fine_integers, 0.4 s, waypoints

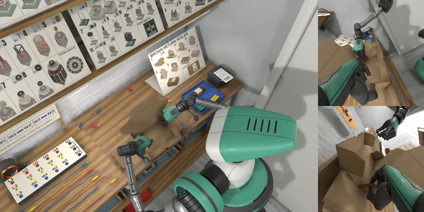R 536 -110 42, 40 11 -91, 8 99 15, 0, tips 16 38 106, 19 51 108, 7 45 63, -10 42 56, -22 41 51. L 445 115 98, 3 -14 -99, -19 97 -14, 13, tips 17 -27 107, 17 -67 108, 7 -44 74, -10 -40 66, -21 -39 60. Base. Camera -110 576 1410, 44 -43 -79, -69 -73 1
53562,-11036,4195,1455,27298,1833,0,1601,3787,10593,1940,5124,10814,666,4468,6267,-977,4249,5584,-2178,4129,5114,44508,11521,9832,-2948,31054,-2168,1320,1742,-2713,10671,1728,-6710,10783,651,-4355,7409,-982,-4039,6624,-2143,-3896,5976,0,0,0

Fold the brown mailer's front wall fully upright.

53550,-11054,3969,1466,27323,1832,32,2267,5595,9393,2318,3343,9449,666,4477,6269,-986,4269,5550,-2142,4129,5118,45014,11591,6212,-2814,31075,-2170,469,1745,-3161,10670,1861,-5857,10793,652,-4359,7423,-982,-4038,6635,-2118,-3900,6006,11,-4,-1
